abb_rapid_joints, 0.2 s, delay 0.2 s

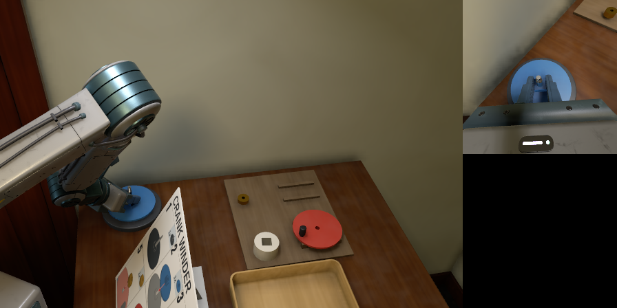R joints 38 67 36 131 -159 63 -39, 545 -58 48, 68 -20 -70, -27 -96 0, 21. Torso joints 608. Base. Camera -154 -577 924, 71 26 -65, 37 -93 3
MoveAbsJ [38.2,67.1,36.3,130.6,-159.0,62.7,-38.7], vmax, fine, tool0;
g_MoveTo 21.5;
Set_torso [608.5];
Set_base [0.0,0.0,0.0];

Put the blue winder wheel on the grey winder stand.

MoveAbsJ [37.9,67.4,36.1,130.9,-158.7,63.3,-38.6], vmax, fine, tool0;
g_MoveTo 0.4;
Set_base [0.0,0.0,-0.1];
